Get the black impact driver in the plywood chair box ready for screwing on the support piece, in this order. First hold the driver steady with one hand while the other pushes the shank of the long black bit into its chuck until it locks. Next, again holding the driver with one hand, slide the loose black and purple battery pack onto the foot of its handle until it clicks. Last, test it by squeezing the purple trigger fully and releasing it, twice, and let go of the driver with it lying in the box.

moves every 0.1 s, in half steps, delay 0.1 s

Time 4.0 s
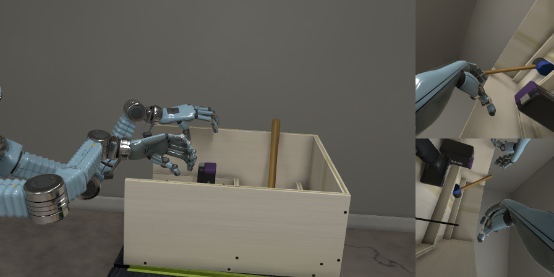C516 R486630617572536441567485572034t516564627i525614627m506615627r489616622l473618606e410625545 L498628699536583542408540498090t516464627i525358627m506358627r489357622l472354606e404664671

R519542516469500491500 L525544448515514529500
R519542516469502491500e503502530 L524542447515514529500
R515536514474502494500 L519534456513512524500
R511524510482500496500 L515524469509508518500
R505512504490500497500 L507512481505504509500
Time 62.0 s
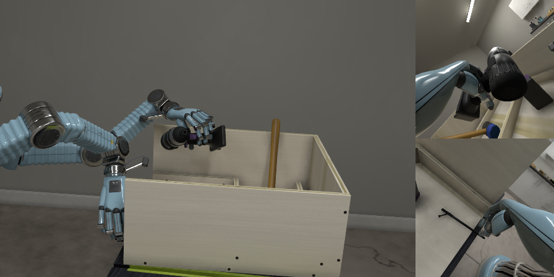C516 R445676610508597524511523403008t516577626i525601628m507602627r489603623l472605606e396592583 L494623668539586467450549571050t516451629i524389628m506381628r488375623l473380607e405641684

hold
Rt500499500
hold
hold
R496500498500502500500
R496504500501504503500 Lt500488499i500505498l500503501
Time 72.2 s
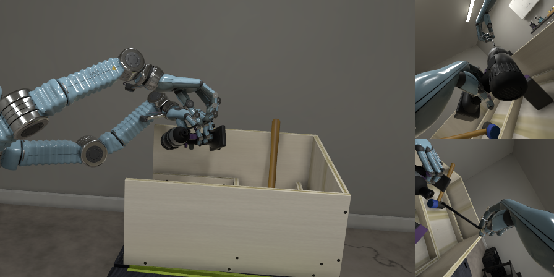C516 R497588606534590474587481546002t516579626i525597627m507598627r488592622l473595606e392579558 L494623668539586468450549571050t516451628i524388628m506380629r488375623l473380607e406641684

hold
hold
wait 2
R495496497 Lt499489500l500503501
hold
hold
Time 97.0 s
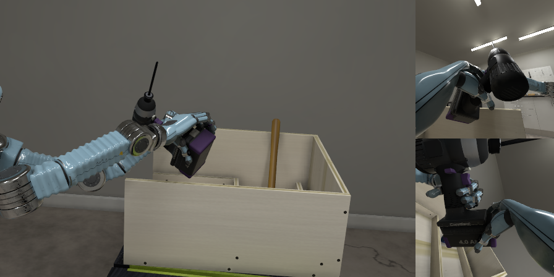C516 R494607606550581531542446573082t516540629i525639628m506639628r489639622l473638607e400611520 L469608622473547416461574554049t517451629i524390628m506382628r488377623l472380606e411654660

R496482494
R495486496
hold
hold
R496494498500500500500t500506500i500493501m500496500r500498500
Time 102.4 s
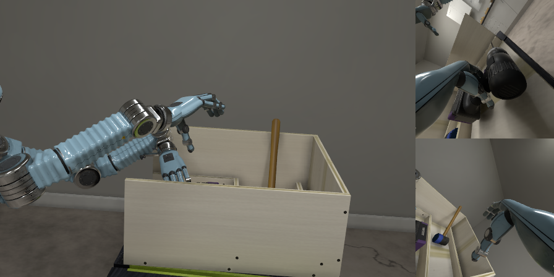C516 R497593597551581530542446573108t516523626i525656627m506655628r489656623l472655604e400607524 L480669662534594496488509599048t516449629i524388628m507381629r489377623l472380606e400659685

hold
hold
L496498500497500496500
L496508500496500494500
L496514500496502494500
L496512500496502494500
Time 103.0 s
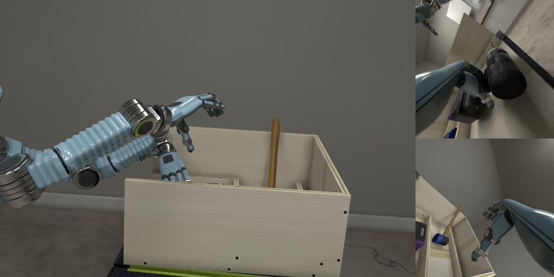C516 R497593597551581530542446573108t516523626i525656627m506655628r489656623l472655604e400607524 L480673662535593495488509599048t516449629i524388628m507381629r489377623l472380606e399662685

L496510500497502492500
L496506498
L496498498
hold
hold
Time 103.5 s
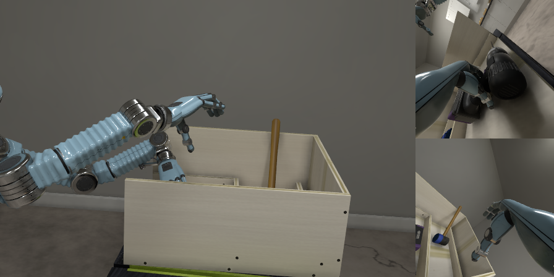C516 R497593597551581530542446573108t516523626i525656627m506655628r489656623l472655604e400607524 L480678662538592495490510599048t516449629i524388628m507381629r489377623l472380606e398664685

L496494500500500500500t500491500i500505499m500506498r500502500l500501500
Lt500497500i500502500m500502500r500501500
Lt500501500i500499500m500499500r500499500l500499500
Lt500504500i500497500m500497500r500497500l500496500
Lt500505500i500495500m500495500r500495500l500494500
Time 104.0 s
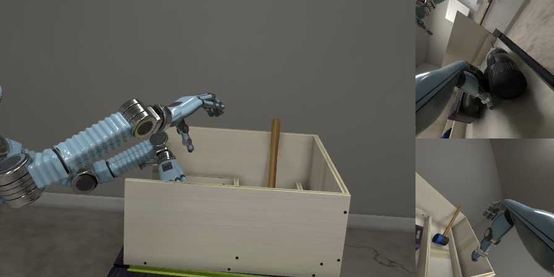C516 R497593597551581530542446573108t516523626i525656627m506655628r489656623l472655604e400607524 L480677662538592495490510599053t517451629i524386628m507379629r489375623l472379606e398664685

Lt500515500i500475498m499478498r500484499l500477500
L497500501t499523497i500471497m499478498l500480500
Lt500511497i500474497m500485498r500489500
Lt500504500i500492500m500497499r500496500l500496499
Lt500494500i501501501
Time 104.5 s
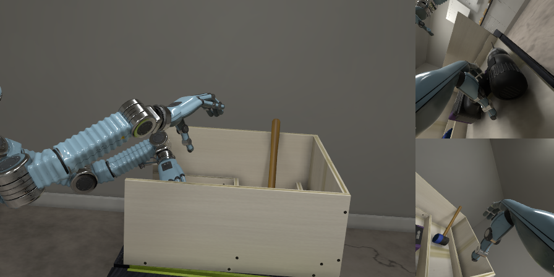C516 R497593597551581530542446573108t516523626i525656627m506655628r489656623l472655604e400607524 L480677662538592495490510599097t516469628i524355626m507358627r489358622l472356606e398664685

Lt500494499
Lt500496498
hold
hold
hold
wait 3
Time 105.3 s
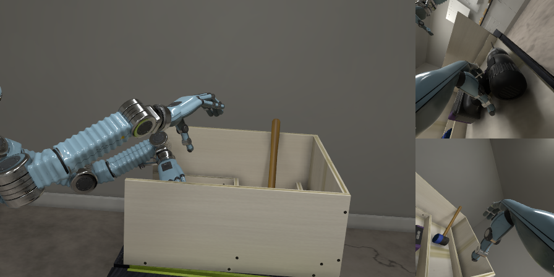C516 R497592597551581530542446573108t516523626i525656627m506655628r489656623l472655604e400607524 L480677662538592495490510599089t516463627i525358627m506358627r489358622l472355606e398664685

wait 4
L498496499
L490488497506502501500
L481482497510504503500
L478484496512504503500
L479492497512504503500
L487498498
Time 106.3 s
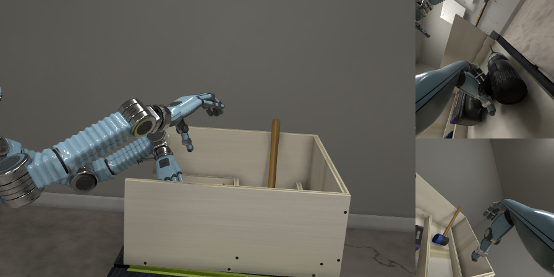C516 R497592597551581530542446573108t516523626i525656627m506655628r489656623l472655604e400607524 L476674662536593501492502600089t516463627i525358627m506358627r489358622l472355606e398664686

hold
L498498499
hold
R498498499 Lt501491501i500507501
Lt501489501i501512502
Lt501489501i503512502
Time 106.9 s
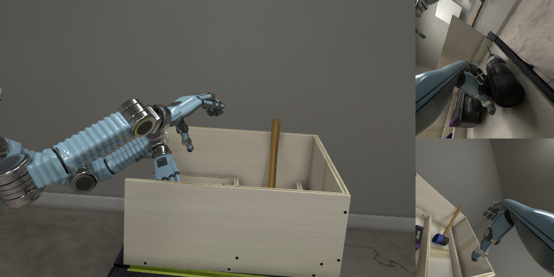C516 R497592597551581530542446573108t516523626i525656627m506655628r489656623l472655604e400607524 L475674662536593502493501600080t517457628i525363628m506358627r489358622l472355606e398664686

Lt501490500i503512501
Lt501490500i503512501
Lt501490500i502512501
Lt501489500i502512501
Lt501489499i502512500
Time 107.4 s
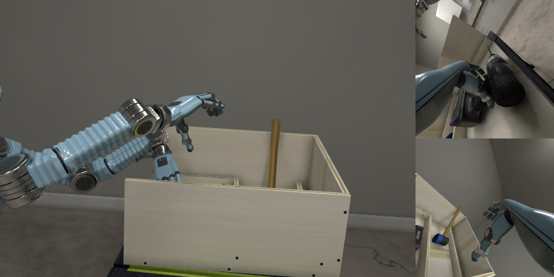C516 R497592597551581530542446573108t516523626i525656627m506655628r489656623l472655604e400607524 L475674662536593502492501600068t518449628i531371629m506358627r489358622l472355606e398664686

L496502498502500501500t501489499i501512500
L496502498
R498498499
hold
R498498499
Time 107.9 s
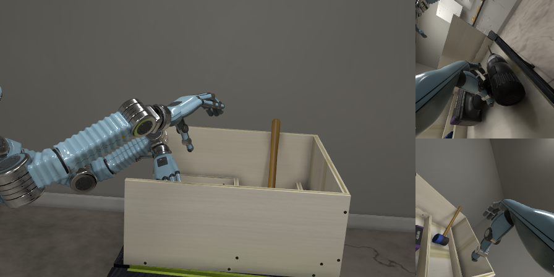C516 R497592597551581530542446573108t516523626i525656627m506655628r489656623l472655604e400607524 L475674662536593502491501600065t518445628i533370629m506358627r489358622l472355606e397664686

hold
hold
L496502494
hold
L497502496
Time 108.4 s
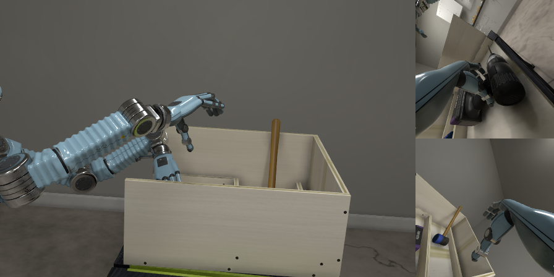C516 R497592597551581530542446573108t516523626i525656627m506655628r489656623l472655604e400607524 L475674662536593502491501600065t519445628i533370629m506358627r489358622l472355606e397664686

hold
hold
hold
hold
hold
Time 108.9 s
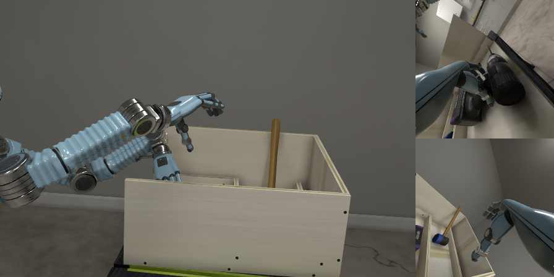C516 R497592597551581530542446573108t516523626i525656627m506655628r489656623l472655604e400607524 L475674662536593502491501600065t519445628i533370629m506358627r489358622l472355606e397664686

hold
hold
hold
hold
hold
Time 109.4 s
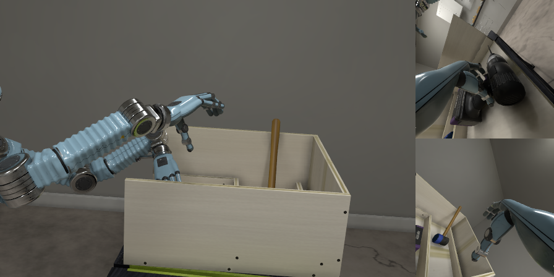C516 R497592597551581530542446573108t516523626i525656627m506655628r489656623l472655604e400607524 L475674662536593502491501600065t519445628i533370629m506358627r489358622l472355606e397664686

hold
hold
hold
Lt498510500i501492500
Li501488498
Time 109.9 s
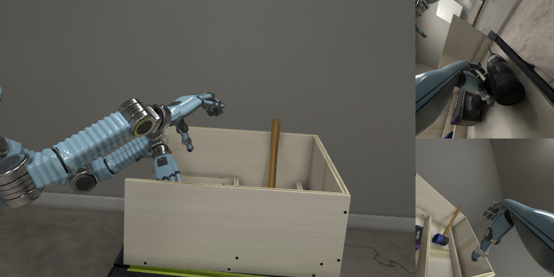C516 R497592597551581530542446573108t516523626i525656627m506655628r489656623l472655604e400607524 L475674662536593502492501600066t519446628i533369629m506358627r489358622l472355606e397664686

L497502496t498510500i500488498
Lt498510499i501490497
R499500502 L500500500t499511499i501497501
L499498502t499511498i499500501
Lt499506499i495503501
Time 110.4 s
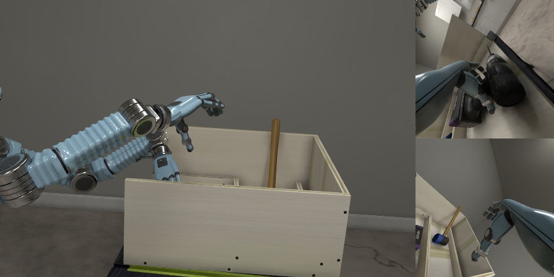C516 R497592597551581530542446573108t516523626i525656627m506655628r489656623l472655604e400607524 L475674662535594503492500600091t516464627i534355628m506358627r489358622l472355606e398664686

R499498502 Lt500501500i494502500
Li494500500
Li495500500
R497500496 L499500497
hold
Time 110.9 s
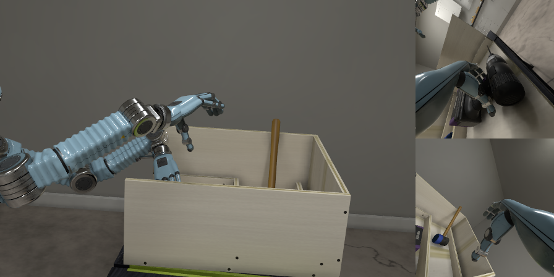C516 R497592597551581530542446573108t516523626i525656627m506655628r489656623l472655604e400607524 L475674662535593502492500600091t516465627i526356628m506358627r489358622l472355606e397664686

hold
R500500500
L500498500
Lt501490501i500511502
Li502512502
Lt501490501i503512502
Lt501490500i503512501
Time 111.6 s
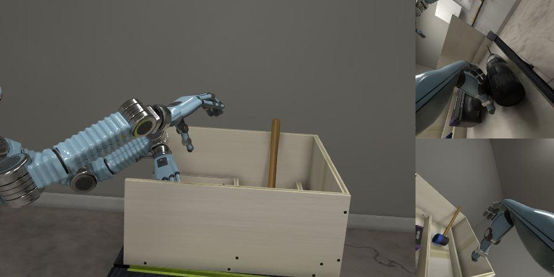C516 R497593597551581530542446573108t516523626i525656627m506655628r489656623l472655604e400607524 L475674661535593502492500600079t517457628i526364629m506358627r489358622l472355606e398664686

Lt501490500i503512501
Lt501490500i502512501
R498498499 L497500501t501489500i502512501
R498498499 Lt502489499i502512500
Lt502489499i501512500
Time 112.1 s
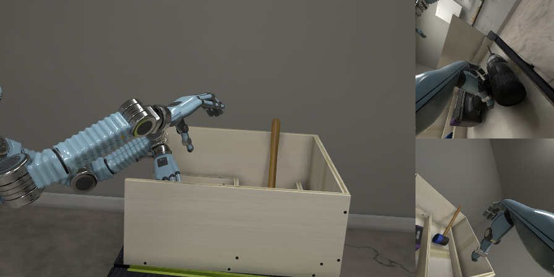C516 R497592597551581530542446573108t516523626i525656627m506655628r489656623l472655604e400607524 L476674662536593502492501600067t517448628i531371630m506358627r489358622l472355606e398664686

L496502498
R498498499 Li498513501
hold
hold
hold
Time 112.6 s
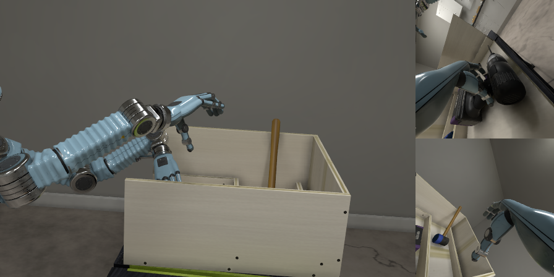C516 R497592597551581530542446573108t516523626i525656627m506655628r489656623l472655604e400607524 L476674662536593502491501600064t519444628i533369630m506358627r489358622l472355606e397664686

hold
hold
hold
hold
hold
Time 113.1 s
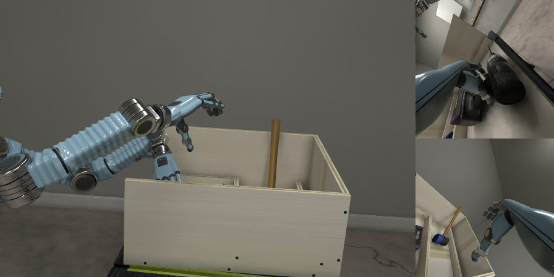C516 R497592597551581530542446573108t516523626i525656627m506655628r489656623l472655604e400607524 L475674662536593502492501600064t519444628i533369630m506358627r489358622l472355606e397664686

L497502496
hold
hold
Lt500499500i500502501
Lt499510500i501491499
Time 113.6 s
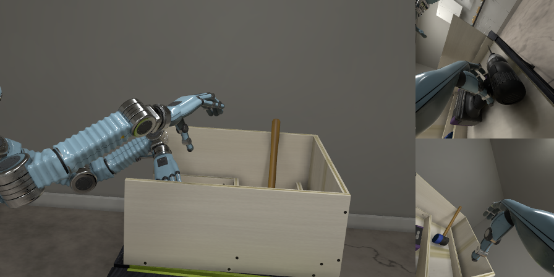C516 R497592597551581530542446573108t516523626i525656627m506655628r489656623l472655604e400607524 L476674662536593502492501600065t519444628i533369630m506358627r489358622l472355606e398664686

Li501488498
Lt499510500i501488497
Lt499510499i501493499
Lt499510499i501499501
R499498502 Lt498510499i497503502
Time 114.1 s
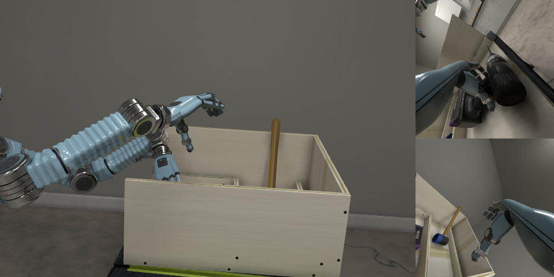C516 R497592597551581530542446573108t516523626i525656627m506655628r489656623l472655604e400607524 L475674661535594502492500600086t517458628i535354628m506358627r489358622l472355606e398664686

Lt499506499i494503500
R499500502 Lt500502500
Li494500499
Lt500499500
L499498497i497500499
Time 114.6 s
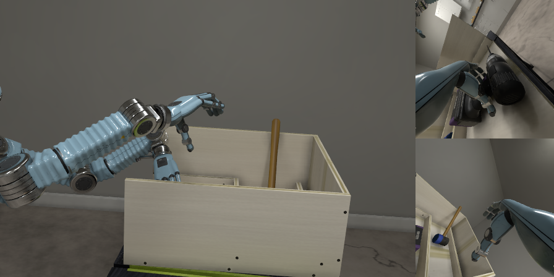C516 R497592597551581530542446573108t516523626i525656627m506655628r489656623l472655604e400607524 L475674662535594503492500600091t516465627i527357628m506358627r489358622l472355606e397664686

L499496497t500503501i498494499m500492500r500492500l500495501
L499478497t500506501l501494501
L500458500t500503500e505472513
L497444501t500505499l501500501e504460520
L494436504499498497500l500500501e501460525
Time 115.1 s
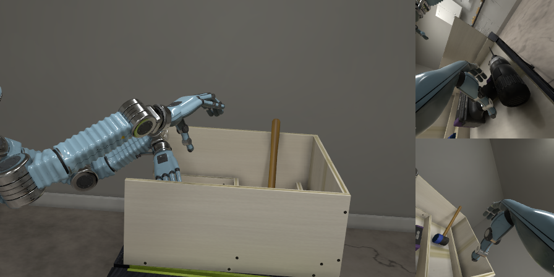C516 R497592597551581530542446573108t516523626i525656627m506655628r489656623l472655604e400607524 L475668662535594503492500600102t516469628i525351627m506351627r489350622l473349607e398659688

L487428509499494493500l500499499
L475426519499490488500l500498499
L464426529499484484500t500501499e463500549
L457428534499478479500l499497498e450506558
L454430535498478477500
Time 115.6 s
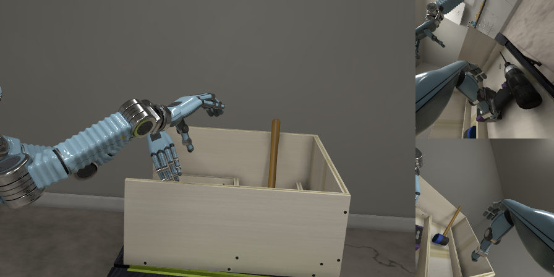C516 R497593597551581530542446573108t516523626i525656627m506655628r489656623l472655604e400607524 L469648667545589507482501598104t516471627i525351627m506350627r489350622l473348606e391656699

L455436534497480479500
L465452525498484486500
L478468518500490491500
L489484508500496496500
hold
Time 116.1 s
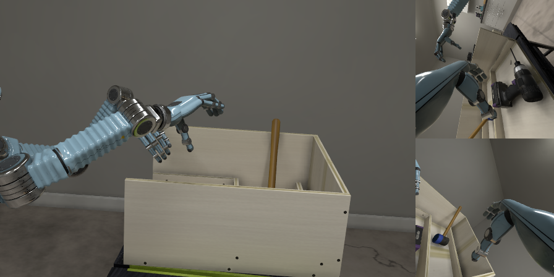C516 R497592597551581530542446573108t516523626i525656627m506655628r489656623l472655604e400607524 L461634674556581514468507594105t516471626i525351627m506350627r489350622l472348606e384657705

hold
L500498500
hold
hold
hold
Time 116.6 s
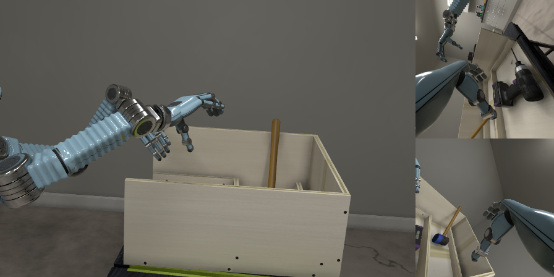C516 R497592597551581530542446573108t516523626i525656627m506655628r489656623l472655604e400607524 L461634674556582513468507594105t516471626i525351627m506350627r489350622l472348606e385657705

hold
hold
hold
hold
hold
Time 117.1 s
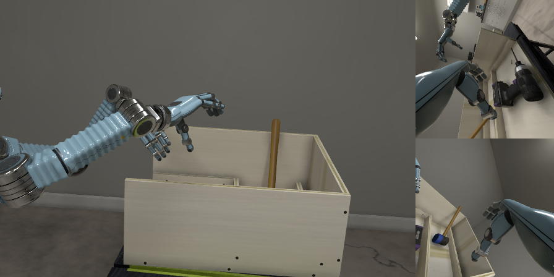C516 R497592597551581530542446573108t516523626i525656627m506655628r489656623l472655604e400607524 L461634674556582513468507594105t516471626i525351627m506350627r489350622l472348606e385657705

hold
hold
hold
hold
hold
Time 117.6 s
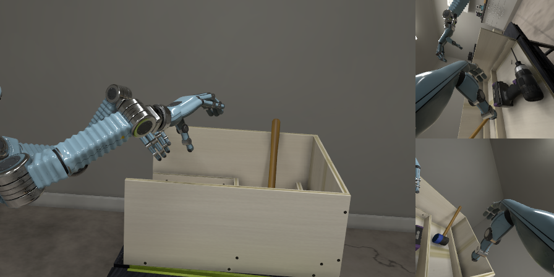C516 R497592597551581530542446573108t516523626i525656627m506655628r489656623l472655604e400607524 L461634674556582513468507594105t516471626i525351627m506350627r489350622l472348606e385657705

done
